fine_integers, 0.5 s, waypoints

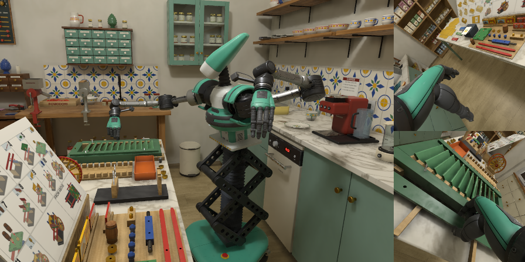R 586 -293 887, 0 1 -100, 20 98 1, 15, tips 15 27 124, 14 69 125, 6 43 70, -10 40 62, -21 40 56. L 235 567 1130, 1 0 -100, -57 -82 -1, 96, tips 15 12 123, 21 -106 124, 4 -106 125, -13 -107 122, -28 -104 102. Base. Camera 779 1340 1366, -38 -89 -25, -92 39 2
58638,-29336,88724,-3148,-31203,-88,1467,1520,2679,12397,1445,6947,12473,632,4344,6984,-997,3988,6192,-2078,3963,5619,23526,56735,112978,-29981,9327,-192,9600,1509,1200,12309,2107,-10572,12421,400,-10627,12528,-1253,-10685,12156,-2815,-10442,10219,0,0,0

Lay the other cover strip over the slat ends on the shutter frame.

58861,-27977,95225,-3149,-31212,-100,21,1815,5270,11491,1890,4297,11528,635,4345,6545,-992,4035,5777,-2117,4087,5255,23523,56739,112979,-29980,9326,-194,9600,1509,1200,12309,2107,-10572,12421,400,-10627,12528,-1253,-10685,12156,-2816,-10442,10219,0,0,0
